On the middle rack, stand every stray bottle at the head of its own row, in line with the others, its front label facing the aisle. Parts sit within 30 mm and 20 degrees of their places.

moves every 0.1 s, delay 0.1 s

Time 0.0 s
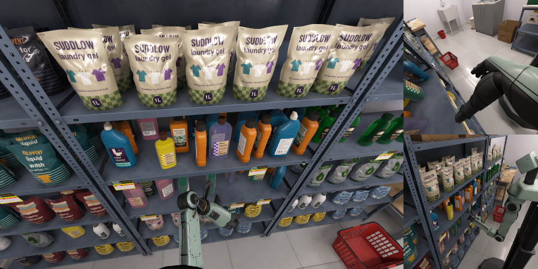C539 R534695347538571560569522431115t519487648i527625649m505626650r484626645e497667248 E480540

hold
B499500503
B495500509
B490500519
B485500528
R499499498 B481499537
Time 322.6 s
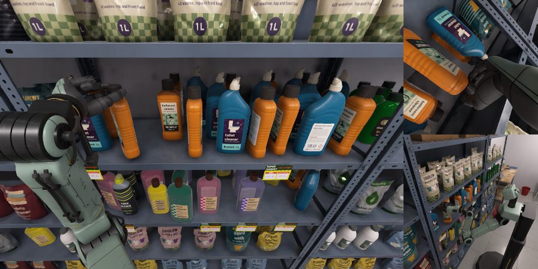C531 R439530364542496591409500542036t521529648i531584650m509584649r486550568e437613304 E500531

R499498502501486500500
R498499502500484500500
R498498502500483500500
R498498503500483500500
R498499504500482500500
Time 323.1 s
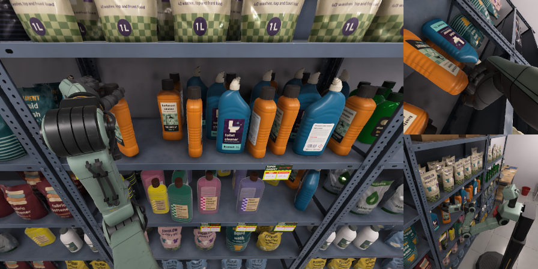C531 R436530365516496599401500516036t521529648i531584650m509584649r486551567e449612315 E500531

R499499504500481500500
R499498504500481500500
R498498504500482500500
R498499504500482501500
R498499504500483501500
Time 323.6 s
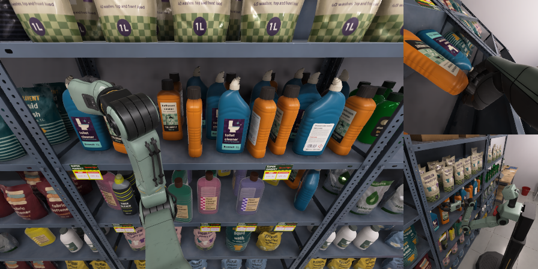C531 R433530367482496598402501482036t521529648i531584650m509584649r486551567e470612326 E500531

R498498504500485500500
R499498503500488500500
R499498502500490501500
R499499502500492501500
R500499501500494500500
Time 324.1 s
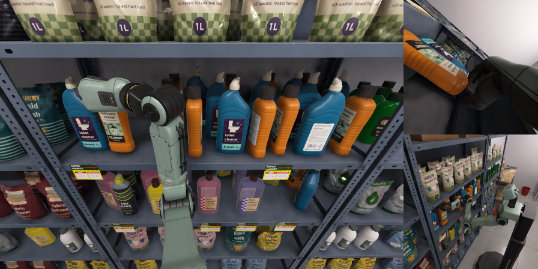C531 R431530369458496591409500458036t521529648i531584650m509584649r486551567e483613329 E500531

R500501501500496500500
R500502500
R500504500501499500500
R500504499t498527492m498487496
R500504499
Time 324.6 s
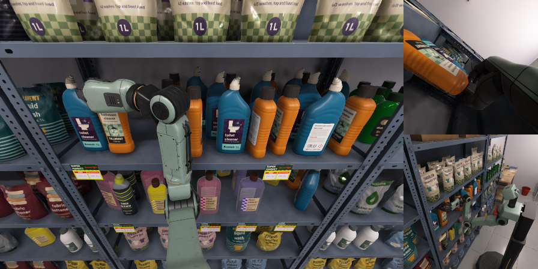C531 R431532370452496587413500452036t521529648i531584650m509584649r486551567e486615329 E500531

R500504499t498521495i499490498m499490498
R498503498t500507499i500496499m501496499
R497502498t502499500i501500500m501500500
R498501499i500501500
Rt501500500m500500499
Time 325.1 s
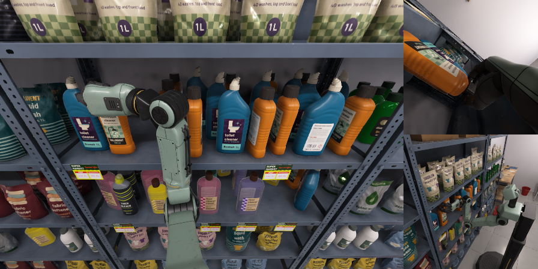C531 R430534369451495587413500451039t519527649i532585650m509585650r486551567e486617328 E500531

Rt501500500i500501500m500501499
Rt501498500i500503500m500503499
Rt501494500i500507500m500507500r500499504
Rt500489500i499509500m500510501r500499506
R500500499t499489500i499508500r500499506
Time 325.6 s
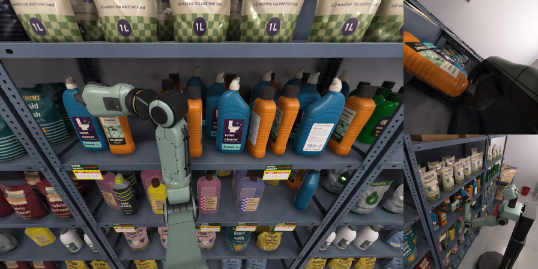C531 R429534369451496587413500451046t521524649i531589650m509589649r486551568e485617328 E500531

Rt499494500m499505500r500499507
Rr500499506
Rt500501500r500499505
Rr500499503
hold
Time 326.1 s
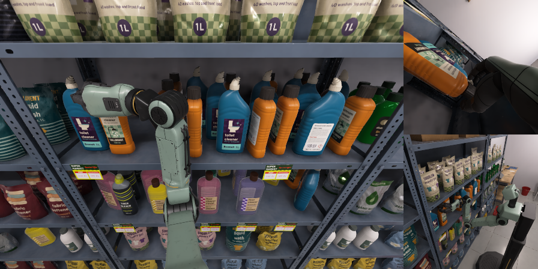C531 R429534369451496587413500451064t520514649i531597650m508597650r487549578e485617328 E500531

hold
R501500498
R502500494
R503500488499499500500
R505500482
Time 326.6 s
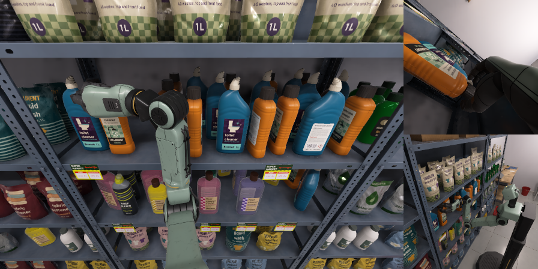C531 R430534368452496587413500451063t520515649i531597650m508598650r487548580e485617328 E500531

R506500476500498500500
R506500472500497500500
R505500474500496500500
R503500478500496500500
R501499486500497500500
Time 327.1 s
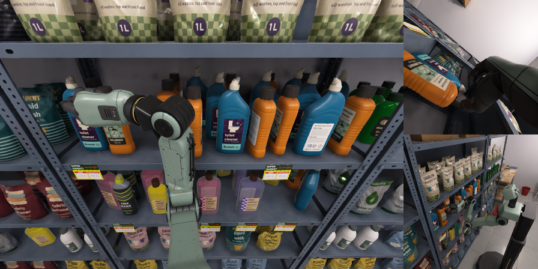C531 R433534355448496585415500448063t520515649i531597650m508598650r487548580e488617328 E500531

R500499493
R500500497
hold
hold
R503499500t500502500i500498500m500498500
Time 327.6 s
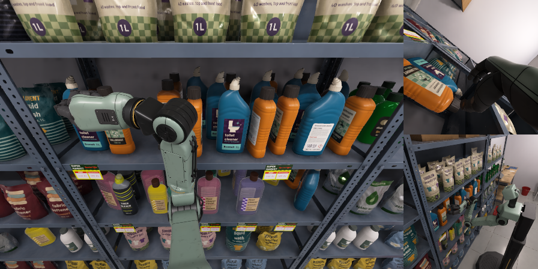C531 R433534350445496584416500445063t520515649i531597650m508598650r487548580e488616329 E500531

R508499499t500505500i500495500m500495500
R519498497500501500500
R530497496t500505500i500496500m500495500
R540497494500501500500m500499500
R547497493500502500500t500512498i500494499m500495499r500500497
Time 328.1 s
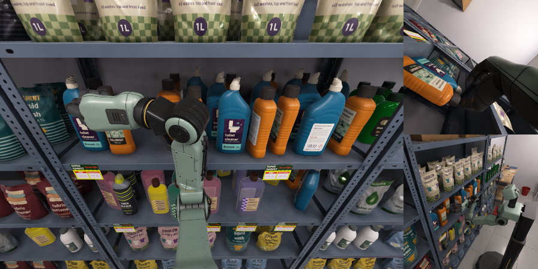C531 R441533349446496584416500446053t520520649i531592650m508593650r487548580e497615330 E500531

R550496493500502500500t499501500i500499500m500499500r500500501
R551496493500502500500r500500501
R551496493500503500500
R551497494500503500500
R551497494500504500500
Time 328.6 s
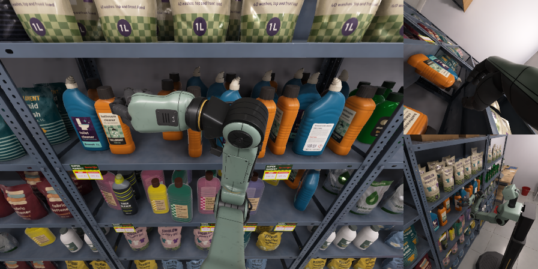C531 R468531345450496586413500450048t519523649i531590650m508590650r487548580e529612328 E500531

R551498495500505500500
R551498495500505500500
R552498496500505500500
R552498497500505500500
R552499497500506500500
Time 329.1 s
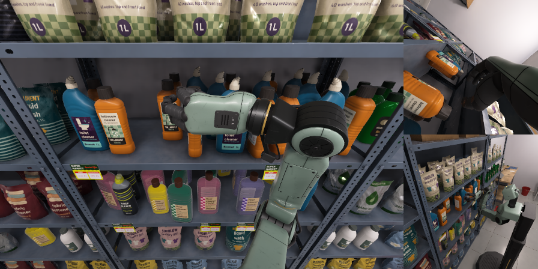C531 R497530342457496590410500457049t519522649i531590650m508590650r487548580e558612314 E500531

R551499498500506500500
R551499499500506500500
R551499500500506500500
R551499500500507500500
R551498501500507500500
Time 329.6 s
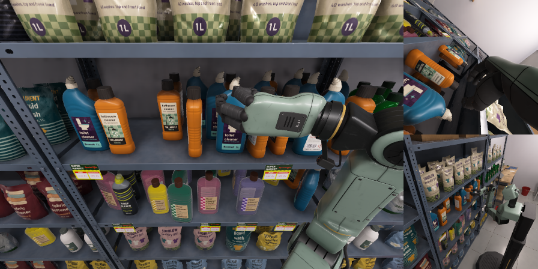C531 R527530341467496594406500467049t519522649i531590650m508590650r487548580e575613297 E500531

R551498501500507500500
R551499502499507500500
R551499503499507500500
R550499503500507500500
R550499502500507500500
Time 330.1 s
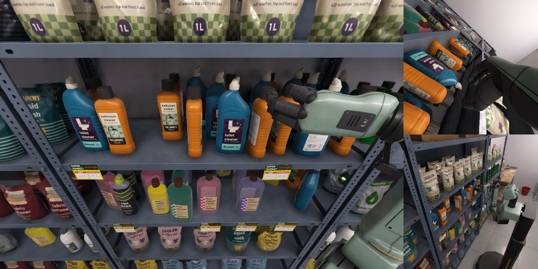C531 R556529341479496598402500478049t519522649i531590650m508590650r487548580e584610284 E500531

R551498503500507500500
R550499505500507500500
R549499509500507500500
R546500514500507499500
R536501518500506499500
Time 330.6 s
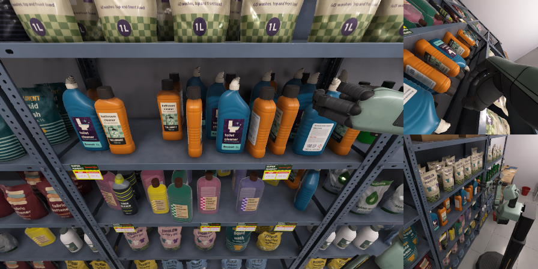C531 R585528344490496599401500490049t519522649i531590650m508590650r487548580e590605277 E500531

R525501520500504500500
R514501516500503500500
R506500509
R502500504
hold
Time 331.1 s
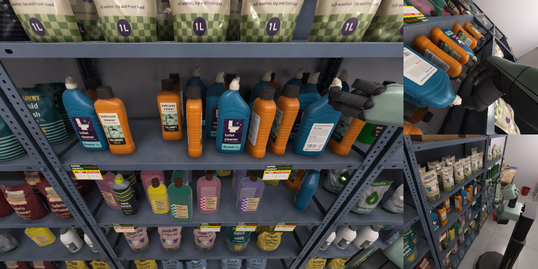C531 R598529352496496600400500496049t519522649i531590650m508590650r487548580e591600278 E500531

hold
hold
R500500504
R501500508
R504501517500501500500
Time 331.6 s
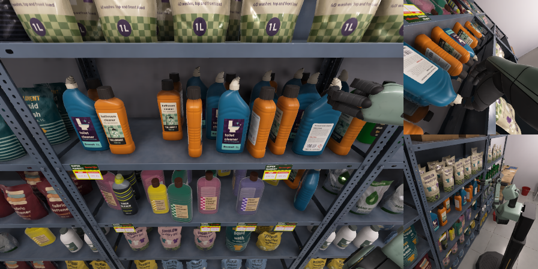C531 R599529353496496600400500496049t519522649i531590650m508590650r487548580e591600279 E500531

R506501525
R507500529500502500500
R506500527t500502500i500498500m500499500
R504500519t500505500i500494500m500495500
R503499510500501500500t500509500i500491500m500492500
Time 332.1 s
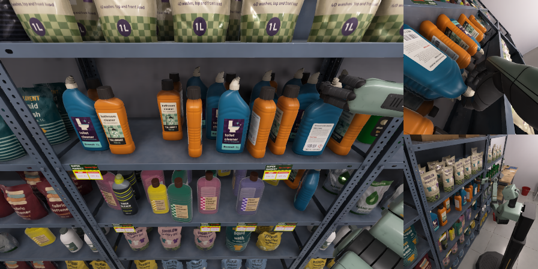C531 R602529367498496600400500498047t519523649i530589650m508590650r487548580e589596285 E500531

R501499504t500511500i500490500m500490500
Rt500511500i500489500m500489500
Rt500511500i500489500m500489500
Rt501500500i500499500m500501500
Rt501510497i499495498m500498498r500500498
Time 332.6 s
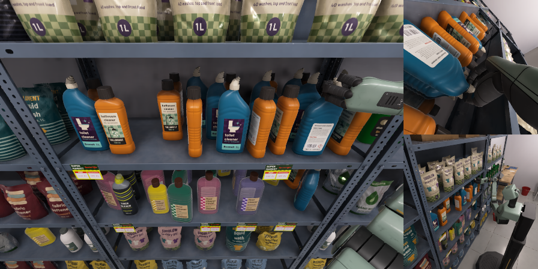C531 R602529369499496600400500499024t519534650i531577651m508577651r487548580e589595287 E500531

Rt502521493i498491496m500493496r500500496
Rt503527490i498486495m499488495
Rr500500496
Rt503527491i498483495m499486495r500500497
Rt503526491r500500497
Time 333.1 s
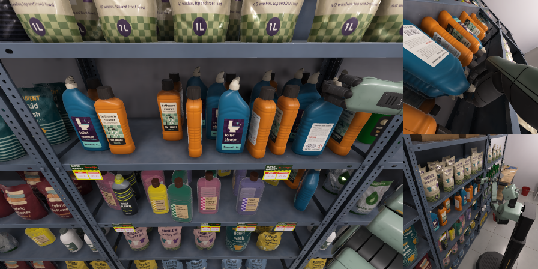C531 R603529369499496600400500499021t519537648i531577650m507578649r487548575e589595287 E500531

Rr500500497
Rm500487495r500501497
R500497500
R500494500r500501497
R499492499
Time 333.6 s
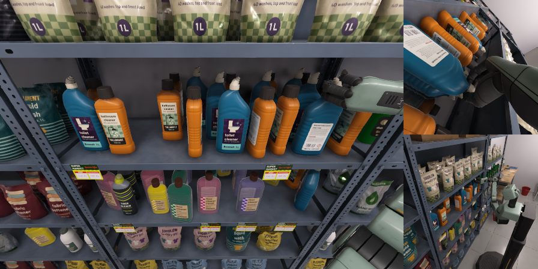C531 R603529369499496600400500499021t520537648i531577650m508577649r487549571e589595287 E500531

R498490497500500500500
R498490493t501527490r500501498
R498493489
R499494486
R500496484
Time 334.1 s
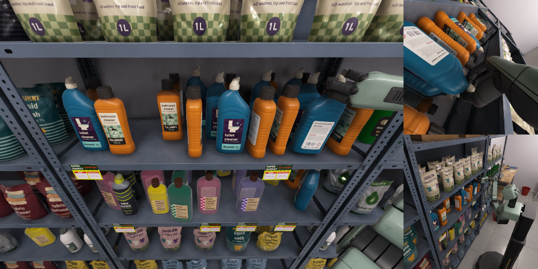C531 R602526366499497600400500499021t521537648i532577650m508576649r487551568e590593286 E500531

R499497480
R499497477
R499497475
R500498474
R499498474t499527491m499489496r500501500
